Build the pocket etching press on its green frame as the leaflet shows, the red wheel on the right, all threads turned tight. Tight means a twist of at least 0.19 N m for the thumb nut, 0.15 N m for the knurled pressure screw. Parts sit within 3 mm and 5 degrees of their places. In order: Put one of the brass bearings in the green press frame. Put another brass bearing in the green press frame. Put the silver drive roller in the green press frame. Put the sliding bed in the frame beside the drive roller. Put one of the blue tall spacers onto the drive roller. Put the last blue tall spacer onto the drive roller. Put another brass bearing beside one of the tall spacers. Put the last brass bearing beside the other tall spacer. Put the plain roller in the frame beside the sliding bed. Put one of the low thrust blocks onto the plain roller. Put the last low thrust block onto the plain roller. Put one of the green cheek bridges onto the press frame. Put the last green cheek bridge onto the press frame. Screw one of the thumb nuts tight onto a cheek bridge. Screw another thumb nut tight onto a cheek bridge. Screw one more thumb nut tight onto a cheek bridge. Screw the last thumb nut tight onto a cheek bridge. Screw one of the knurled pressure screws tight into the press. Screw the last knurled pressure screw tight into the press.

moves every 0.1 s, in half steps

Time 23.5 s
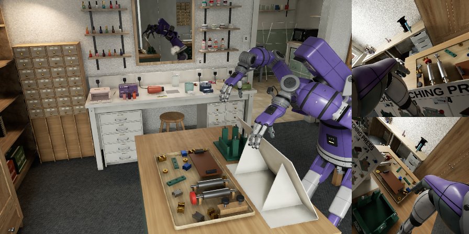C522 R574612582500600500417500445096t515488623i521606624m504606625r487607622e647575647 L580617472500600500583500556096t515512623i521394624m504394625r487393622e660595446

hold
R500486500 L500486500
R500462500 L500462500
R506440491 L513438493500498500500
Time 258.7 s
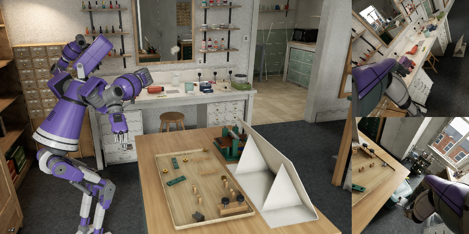C522 R442632492500600499530499404009t514531623i515564625m507545562r490543556e455583584 L342596764500600500458500409096t515512623i521394624m504394625r487393622e278601737

Rt506538480 B514519481
B511515485
B508512489
B505508492
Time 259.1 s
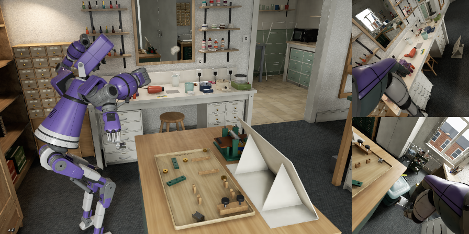C522 R435632495500600499525499403009t515531623i515564625m507545562r490543556e452583587 L347596771500600500454500411096t515512623i521394624m504394625r487393622e282601749

hold
B505502496
B512506489
B523512479
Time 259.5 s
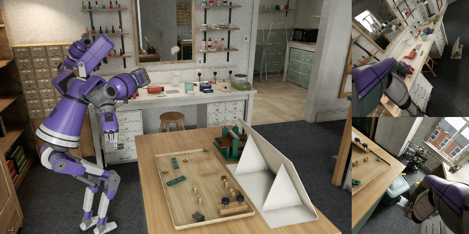C522 R433632495500600500523500403009t515531623i515564625m507545562r490543556e452583587 L351596773500600500452500412096t515512623i521394624m504394625r487393622e285601753

B533517469
B542521461
B549524454
B553526450
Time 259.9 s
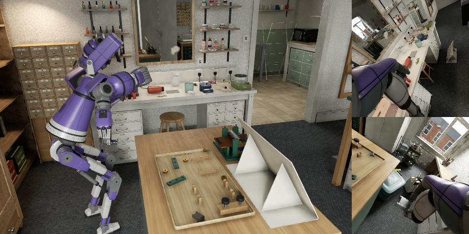C522 R425632503500600500513500401009t515531623i515564625m507545562r490543556e453583592 L372596788500600500443500418096t515512623i521394624m504394625r487393622e306601775

B558528447
B560528445
B558527446
B557527446
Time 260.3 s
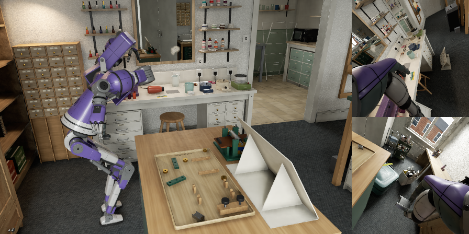C522 R413632518500600500494500400009t515531623i515564625m507545562r490543556e456583600 L414596808500600500429500430096t515512623i521394624m504394625r487393622e341601804

B554526449
B548523455
B541520462
B532516470
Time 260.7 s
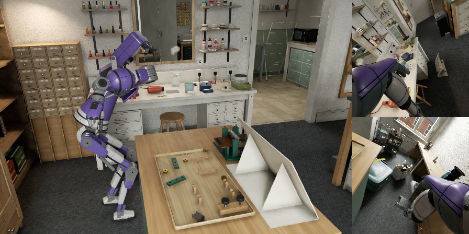C522 R407632529500600499483499402009t515531623i515564625m507545562r490543556e460583605 L442597817500600500421499439096t515512623i521394624m504394625r487393622e374601824

B522511479
B512507488
B506502494
B510500491
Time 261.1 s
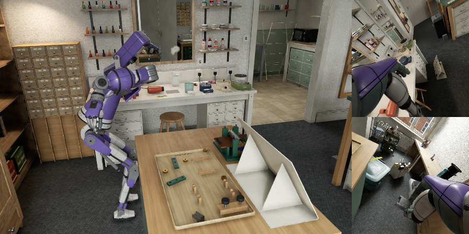C522 R405632533500600499478499402009t515531623i515564625m507545562r490543556e461583607 L452596819500600500418500442096t515512623i521394624m504394625r487393622e385601829

B522499481
B536499469
B548499460
B557498453
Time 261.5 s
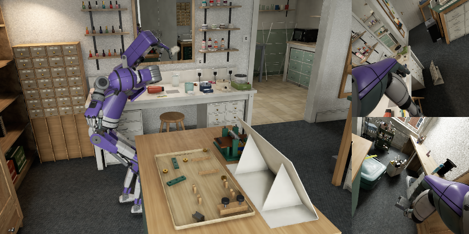C522 R404632535500600500469500405009t515531623i515564625m507545562r490543556e467583603 L480596814500600500413500451096t515512623i521394624m504394625r487393622e409601831

B562497448
B565497445
B563497447
B558497451
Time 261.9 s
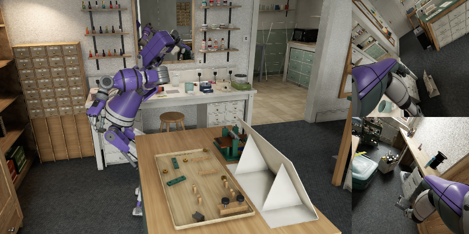C522 R405632538500600500454499411009t515531623i515564625m507545562r490543556e477583596 L525597802500600500406500465096t515512623i521394624m504394625r487393622e457601830

B553498454
B545498461
B534499471
B522500482
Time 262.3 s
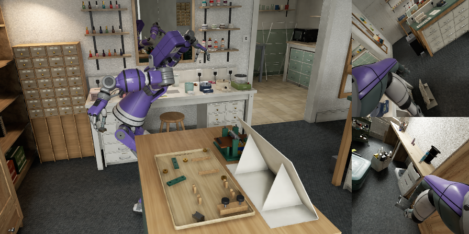C522 R405632540499600500445499417009t515531623i515564625m507545562r490543556e484583589 L553597790499600500403499475096t515512623i521394624m504394625r487393622e491601824

B508500493
hold
hold
hold
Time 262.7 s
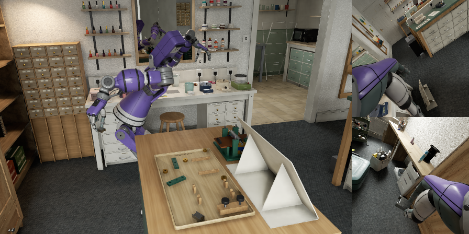C522 R404632540500600500444500417009t515531623i515564625m507545562r490543556e484583589 L553596789500600500403500476096t515512623i521394624m504394625r487393622e494601823

hold
hold
hold
hold
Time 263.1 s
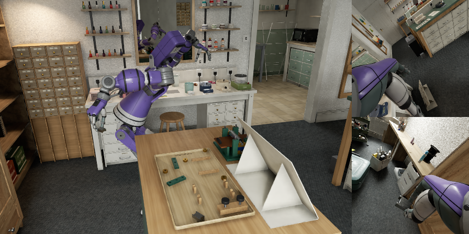C522 R404632540500600500444500417009t515531623i515564625m507545562r490543556e484583589 L553596789500600500403500476096t515512623i521394624m504394625r487393622e495601823

B504501495
B516505481
B531510463
B543513449
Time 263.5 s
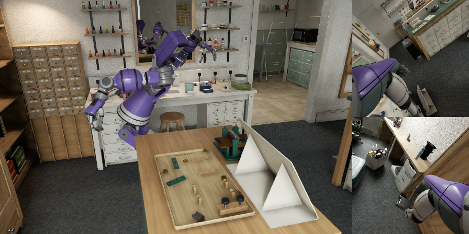C522 R400632545500600500438500422009t515531623i515564625m507545562r490543556e484583588 L568596782500600500401500484096t515512623i521394624m504394625r487393622e508601822

B546514446
B541512451
B530509465
B513504484
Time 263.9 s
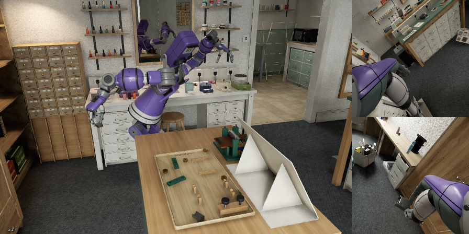C522 R398632555499600500428499430009t515531623i515564625m507545562r490543556e485583586 L595597768499600500400499496096t515512623i521394624m504394625r487393622e542601814

hold
hold
hold
hold
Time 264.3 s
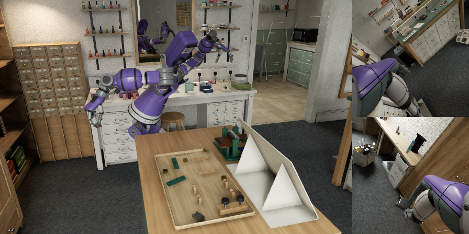C522 R397632555500600500428500430009t515531623i515564625m507545562r490543556e485583586 L593596768500600500400500496096t515512623i521394624m504394625r487393622e543601814

hold
hold
hold
B501502502
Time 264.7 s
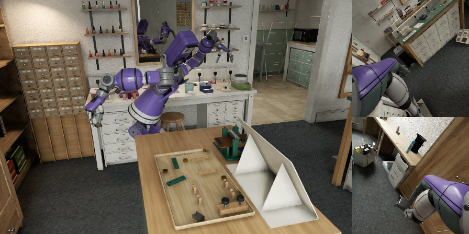C522 R397632555500600500429500430009t515531623i515564625m507545562r490543556e485583586 L593596768500600500400500496096t515512623i521394624m504394625r487393622e543601814

B506507510
B513515521
B520524532
B525530539
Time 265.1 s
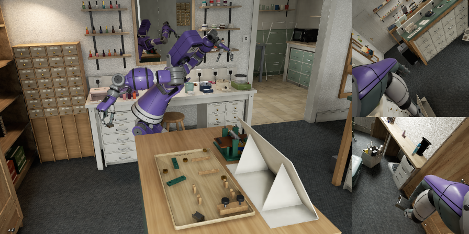C522 R416632555500600500434500425009t515531623i515564625m507545562r490543556e498583591 L596596782500600500401500489096t515512623i521394624m504394625r487393622e543601822

B527532543
B525530541
B521526536
Rt506538481 B516520527
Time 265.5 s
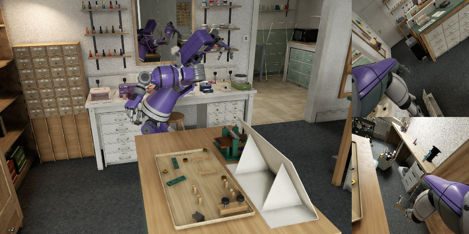C522 R448632560499600500443499418009t515531623i515564625m507545562r490543556e526583605 L601597806500600500403500477096t515512623i521394624m504394625r487393622e543601839

B510512516
hold
hold
hold
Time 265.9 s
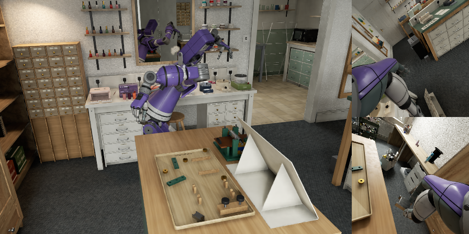C522 R453632560500600500444500417009t516531624i515564625m507545562r490543556e533583609 L601596809500600500403500476096t515512623i521394624m504394625r487393622e542601844

hold
hold
hold
hold
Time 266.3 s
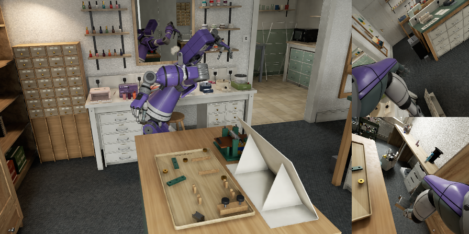C522 R453632560500600500444499417009t516531624i515564625m507545562r490543556e532583609 L601596809500600500403500476096t515512623i521394624m504394625r487393622e542601843

hold
R500502498
R498508492500496502500e492494500
R494518481501490504500e484488499
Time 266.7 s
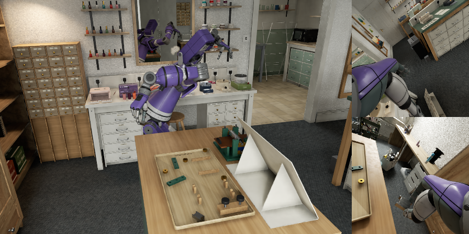C522 R452633559499600500446499416009t516531624i515564625m507545562r490543556e532583609 L601596809500600500403500476096t515512623i521394624m504394625r487393622e542601843

R493528467499482504500e473480499
R493540456497478507500e463476499
R498546447498476509500e455474499
R502548438496474509500e449474500
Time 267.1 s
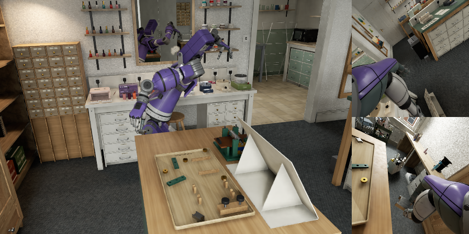C522 R451642549494600499461496408009t516531624i515564625m507545562r490543556e524578608 L601596809500600500403500476096t515512623i521394624m504394625r487393622e542601843

R508550431492474510500e443476499
R516548429490476510500e441480500
R525542430488478511500e439484500
R527534433488482511500e441490502
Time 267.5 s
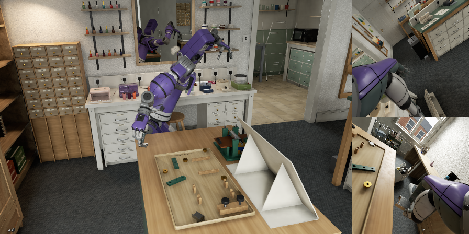C522 R455652533488599490478488403009t516531624i515564625m507545562r490543556e511574608 L601596809500600500403500476096t515512623i521394624m504394625r487393622e542601844

R527524440489486508500e445496501
R526516448491488508500e451498500
R522510457491492506500e459500500
R518506468493496504500e467502500
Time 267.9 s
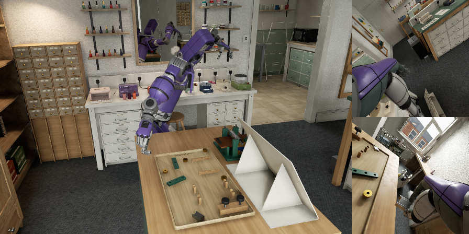C522 R460656523483597483486481403009t516531624i515564625m507545562r490543556e501573608 L601596809500600500403500476096t515512623i521394624m504394625r487393622e542601844

R512504479e478504500
R506500489498498500500e490502500
hold
hold
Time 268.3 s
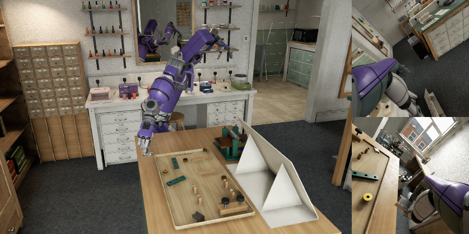C522 R461656521483597482487480403009t516531624i515564625m507545562r490543556e498574608 L601596809500600500403500476096t515512623i521394624m504394625r487393622e542601843

hold
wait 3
R506500499
R525502491500498498500e492498502
R551502480497494495500e480496504
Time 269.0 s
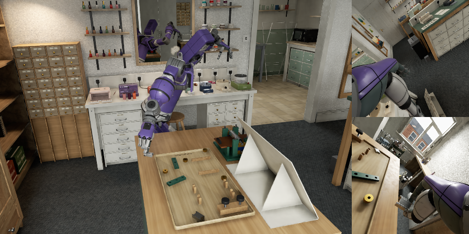C522 R463656520484597482488480403009t516531624i515564625m507545562r490543556e498574608 L601596809500600500403500476096t515512623i521394624m504394625r487393622e542601843

R578494470494492491500e475494507
R601482463494490489500e465496509
R610460459491490487500e457498511
R616430456487490484500e451498512
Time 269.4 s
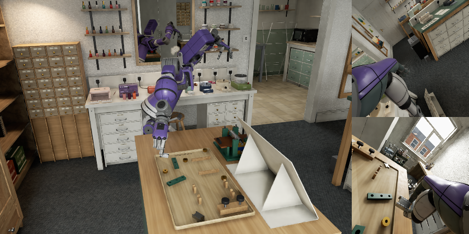C522 R484653512493597476493475403009t516531624i515564625m507545562r490543556e491573610 L601596809500600500403500476096t515512623i521394624m504394625r487393622e542601843

R607406462484492483500e447500513
R588386470484496481500e446504515
R563372479484498481500e446508515
R534372489486500482500e448510515
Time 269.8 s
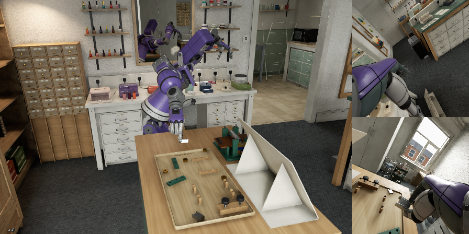C522 R504629504506593465492465407009t516531624i515564625m507545562r490543556e479574613 L601596809500600500403500476096t515512623i521394624m504394625r487393622e542601843

R514384497489502484500e454512513
R498406502491504486500e462514512
R493428504494504489500t504538481i509458475e473512508
R492458502496502493500e485506505
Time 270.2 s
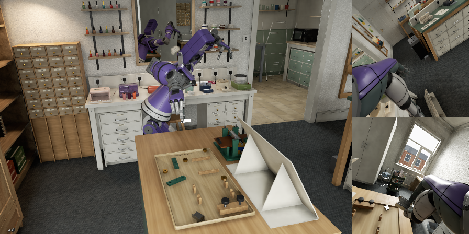C522 R505607504514590458486460409009t516531624i515564625m507545562r490543556e471576616 L601596809500600500403500476096t515512623i521394624m504394625r487393622e542601843

R498486500e494502501
hold
hold
R500500500
hold
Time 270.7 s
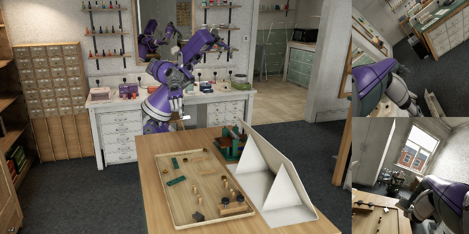C522 R505605504515589458485460410009t515531624i515564625m507545562r490543556e470577616 L601596809500600500403500476096t515512623i521394624m504394625r487393622e542601843

R509508504502498500500
R531532514507494503500e499510496
R568564531513486505500e498522490
R608592558520476508500e498534482
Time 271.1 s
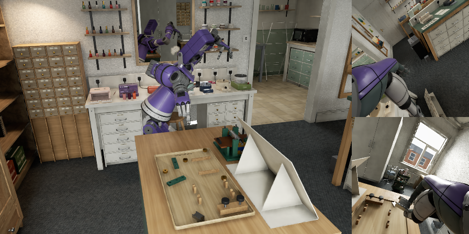C522 R515615509516592465493466406009t515531624i515564625m507545562r490543556e470579615 L601596809500600500403500476096t515512623i521394624m504394625r487393622e542601843

R645604591527464515500e503548473
R673600628533452522500e515564462
R666572644533448524500e527564462
R633538634527454523500e536556466
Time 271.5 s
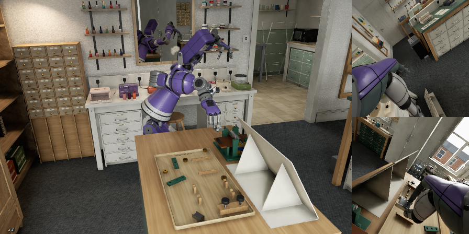C522 R545633533510599488525486404009t515531624i515564625m507545562r490543556e473591608 L601596809500600500403500476096t515512623i521394624m504394625r487393622e542601843

R591512608520462520500e537544472
R556500574513472514500e529530480
R529498541509484506500e518516488
R511500514505494503500
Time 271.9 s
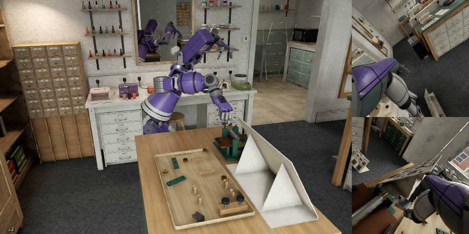C522 R559634551500600500545500411009t515531624i515564625m507545562r490543556e479597603 L601596809500600500403500476096t515512623i521394624m504394625r487393622e542601844

hold
hold
R518506496502508498500
R542512494502518498500
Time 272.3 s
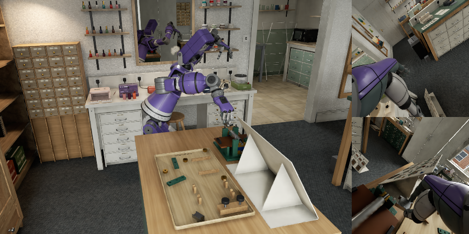C522 R562635551501600500542500409009t515531624i515564625m507545562r490543556e481598602 L601596809500600500403500476096t515512623i521394624m504394625r487393622e542601844

R565522489502528498500
R576532485501532496500
R561548488501526496500
R538558494500518498500
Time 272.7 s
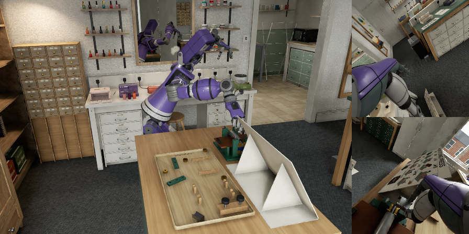C522 R576644548503600502523501403009t515531624i515564625m507545562r490543556e497607598 L601596809500600500403500476096t515512623i521394624m504394625r487393622e542601844

R516552499
R504540499500502498500
R500522498
hold
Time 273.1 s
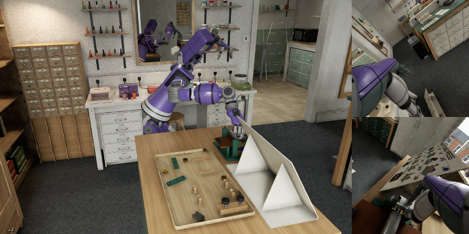C522 R577651548504600501521500402009t515531624i515564625m507545562r490543556e498608598 L601596809500600500403500476096t515512623i521394624m504394625r487393622e542601844

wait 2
R500498502
R500498502498502500500
R502502502498504500500
R502506502
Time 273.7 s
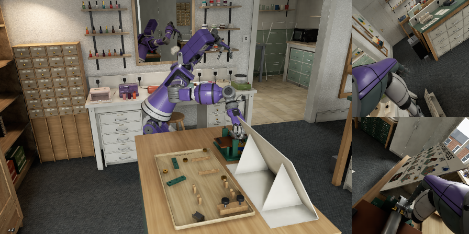C522 R577651548504600500520500402009t515531624i515564625m507545562r490543556e499609597 L601596809500600500403500476096t515512623i521394624m504394625r487393622e542601844

R500510500
R498510500
R498510500
R500510500
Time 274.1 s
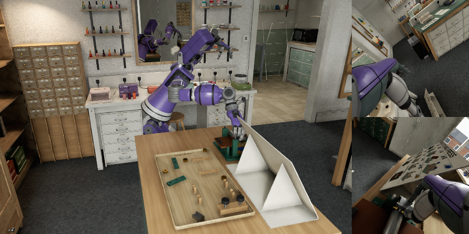C522 R577653548504600500519500402009t515531624i515564625m507545562r490543556e499608597 L601596809500600500403500476096t515512623i521394624m504394625r487393622e542601844

R500510500
R500510500
R500508500
hold
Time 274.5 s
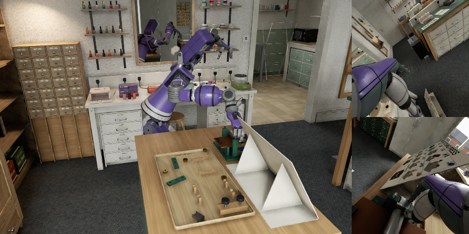C522 R577655548504600500519500402009t515531624i515564625m507545562r490543556e499609597 L601596809500600500403500476096t515512623i521394624m504394625r487393622e542601844

hold
Rt502520493i504476491
R500500500t500499500i500499500
R500498500i500501500
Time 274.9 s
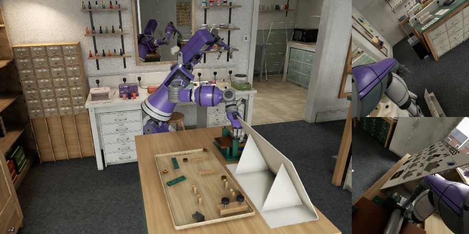C522 R577655548504600500519500402010t514530624i515565625m507545562r490543556e499609597 L601596809500600500403500476096t515512623i521394624m504394625r487393622e542601844

Rt500499500i500502500
R500498500t500499500i500501500
R500498500t500498500i500502500
Rt500497500i500503500
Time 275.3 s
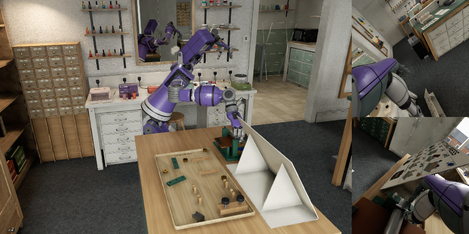C522 R577655548504600500519500402014t514528624i515567626m507545562r490543556e499609597 L601596809500600500403500476096t515512623i521394624m504394625r487393622e542601844

Rt500496500m500499503r500499503
R500498500i500501500m500498507r500499505
R500486500i500499500m500498507r500499505
R500472500i500499500m500499507r500499506
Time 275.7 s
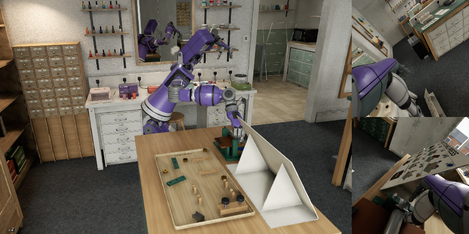C522 R577654548504600500519500402017t514524624i515570626m507543568r490541560e499608597 L601596809500600500403500476096t515512623i521394624m504394625r487393622e542601844

R500458500t501500501m500500505r500499505
R500452500m500501503r500499504
R500460500m500501502
R500472500
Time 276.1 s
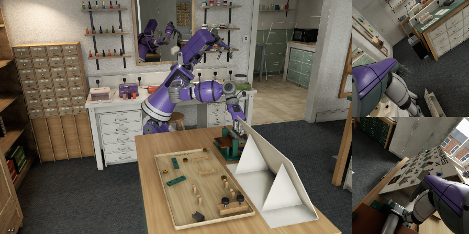C522 R577645548504600500519500402017t515524625i515569626m507543573r490540565e500609597 L601596809500600500403500476096t515512623i521394624m504394625r487393622e542601844

R500486500
hold
hold
B499500500
B495499501
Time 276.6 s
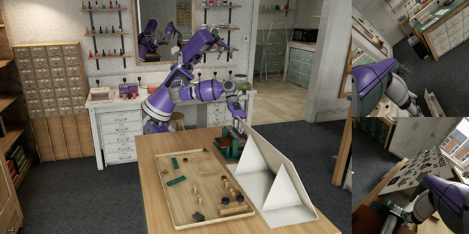C522 R577643548504600500519500402017t515524625i515569626m507544574r490540566e500609597 L601596809500600500403500476096t515512623i521394624m504394625r487393622e542601844

B488496502
B479494503
R494500499500500500500 B470491505
B461489507
